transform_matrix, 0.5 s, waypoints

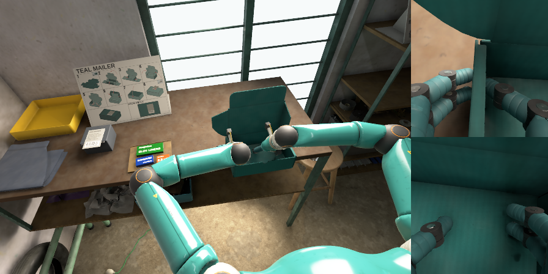R 607 -43 842, 53 3 -85, 17 -98 7, 60, tips 0 -39 145, 12 38 146, -12 38 146. L 626 114 852, 71 2 -70, 3 -100 0, 8, tips 0 11 144, 12 -13 145, -12 -14 146. Base. Camera 31 228 1562, 69 -3 -72, -11 -99 -7
right matrix: 0.831 0.171 0.529 0.607 0.184 -0.983 0.027 -0.043 0.525 0.075 -0.848 0.842; gripper: 0.060; thumb: 0.000 -0.039 0.145; index: 0.012 0.038 0.146; middle: -0.012 0.038 0.146
left matrix: 0.703 0.031 0.711 0.626 0.020 -1.000 0.023 0.114 0.711 -0.002 -0.703 0.852; gripper: 0.008; thumb: 0.000 0.011 0.144; index: 0.012 -0.013 0.145; middle: -0.012 -0.014 0.146
base: 0.000 0.000 0.000

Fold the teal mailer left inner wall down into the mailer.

right matrix: 0.848 0.177 0.500 0.604 0.187 -0.982 0.030 -0.046 0.496 0.068 -0.866 0.820; gripper: 0.045; thumb: 0.000 -0.037 0.146; middle: -0.012 0.030 0.147
left matrix: 0.816 0.009 0.578 0.586 0.023 -1.000 -0.017 0.118 0.578 0.027 -0.816 0.920; gripper: 0.032; thumb: 0.000 0.026 0.144; index: 0.012 -0.024 0.146; middle: -0.012 -0.024 0.146
